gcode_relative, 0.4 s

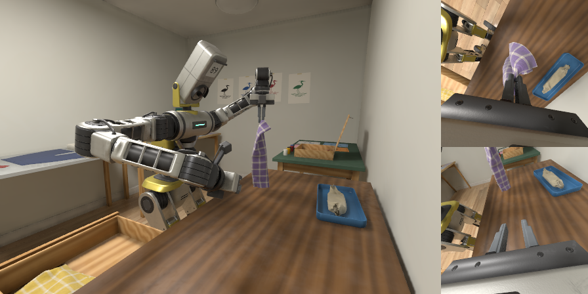R 406 -284 975, 1 89 -45, 100 -1 0, 30. L 352 160 1151, 0 0 -100, 94 34 0, 5. Base. Camera 666 -860 1203, -46 87 -17, 89 46 0

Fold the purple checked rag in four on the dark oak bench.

T2 G91 G1 X-17.5 Y11.3 Z0.2 A0.0 B-0.1 C-15.6 S4.6
